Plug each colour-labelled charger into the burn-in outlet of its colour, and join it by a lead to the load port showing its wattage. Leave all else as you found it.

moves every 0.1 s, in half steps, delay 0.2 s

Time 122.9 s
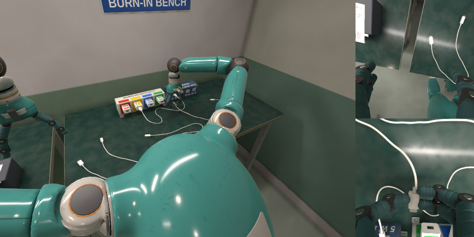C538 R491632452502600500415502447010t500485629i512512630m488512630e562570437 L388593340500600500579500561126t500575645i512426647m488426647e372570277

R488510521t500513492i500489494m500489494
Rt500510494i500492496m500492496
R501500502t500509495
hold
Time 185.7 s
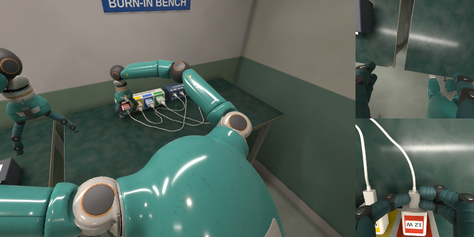C538 R430636439504600501414505449011t500485629i512513630m488513630e500570423 L396593343500600500581500558126t500575645i512426647m488426647e378570279

R502496499t500497500i500503500m500503500
R506476490t500496500i500504500m500504500
R517452480i500504500m500504500
R546438471t500490500i500511500m500511500
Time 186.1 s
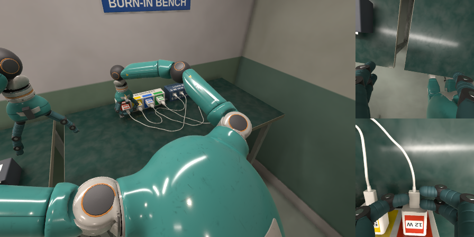C538 R430635438505600501414505449016t500482629i512516630m488516631e501569422 L396593343500600500581500558126t500575645i512426647m488426647e378570279

R574434465t500487500i500514500m500514500
R594442469i500511500
R604454471500500500500
R607464473e606458512
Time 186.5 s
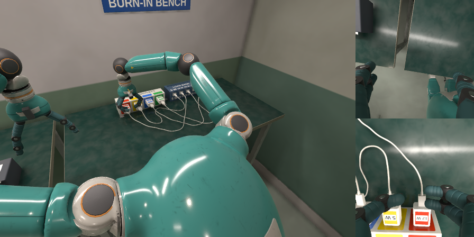C538 R439624433504600501414504449035t500473629i512525631m488525631e510560424 L396593342500600500581500558126t500575645i512426647m488426647e378570279

R606468474e604468506
R586474480e582488508
R558482487e555508513
R529490495e527510509
